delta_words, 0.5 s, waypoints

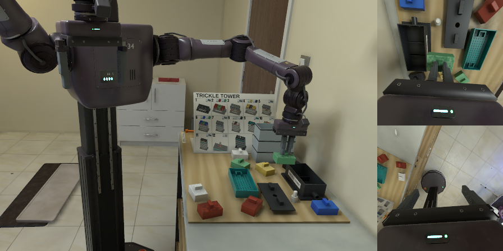R -198 121 606, 0 100 0, -80 0 -60, 110. L 384 429 959, -1 100 0, -100 -1 -3, 11. Base. Camera 584, 2 34 94, 100 -5 0

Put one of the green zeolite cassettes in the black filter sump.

R near 1 tipaway 0 L right 90 down 24 near 4 ccw 2 tipright 1 close 11 B500500500
